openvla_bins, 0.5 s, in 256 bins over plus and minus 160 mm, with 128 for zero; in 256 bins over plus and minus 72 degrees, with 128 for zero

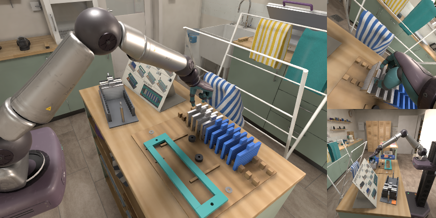R 158 -32 907, 0 81 59, 85 -31 43, 26, tips 15 18 125, 15 74 126, 6 44 74, -9 40 66, -22 39 59. Base. Camera 639, 0 -81 -59

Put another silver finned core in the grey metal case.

128 138 135 128 128 128 32 128 134 128 128 124 128 128 128 128 128 128 128 128 128 128 128 128 128
